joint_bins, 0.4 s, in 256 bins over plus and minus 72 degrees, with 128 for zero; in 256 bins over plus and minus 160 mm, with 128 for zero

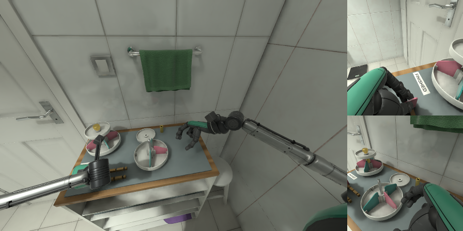R joints 27 61 -31 121 77 -51 32, 434 -119 164, -17 55 -82, 95 31 1, 51, tips 15 14 124, 24 80 126, 6 80 126, -10 40 66, -21 39 59. L joints 63 57 -92 124 22 -106 172, 430 265 70, 55 1 -84, 2 -100 0, 0, tips 15 -36 125, 23 -49 125, 6 -53 125, -10 -40 65, -21 -39 59. Torso joints 313. Base. Camera 114 -16 554, 79 -15 -60, -17 -98 1

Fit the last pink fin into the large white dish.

128 128 128 128 128 128 128 136 128 128 128 128 128 128 128 128 128 128 128 128 128 128 128 130 130 129 132 129 128 123 0 128 128 128 128 128 128 128 129 127 128 128 126 128 128 127 128 128 128 128
